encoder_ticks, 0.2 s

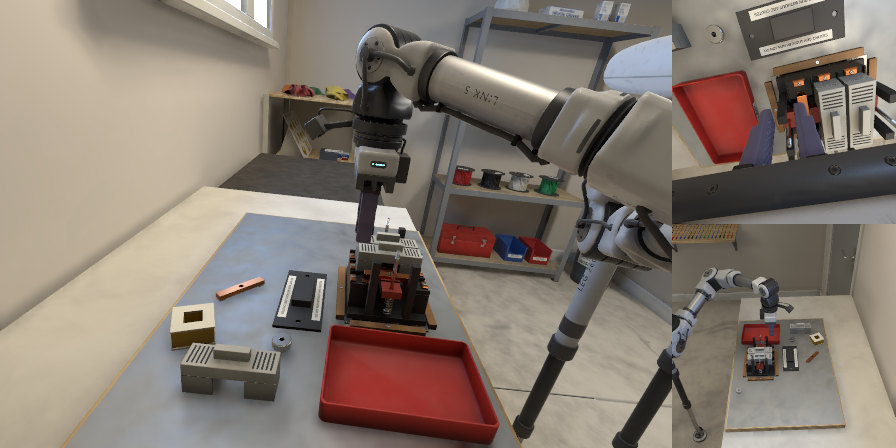R joints -68 107 70 108 68 102 -46, 667 80 173, 1 1 -100, 1 -100 -1, 22. Torso joints 556. Base. Camera 706 539 364, 0 -93 -38, -99 -5 10
1271,3270,2847,3277,2816,3213,1525,22,556,0,0,2048

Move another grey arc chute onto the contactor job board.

1271,3277,2831,3367,2781,3186,1432,22,556,0,0,2048
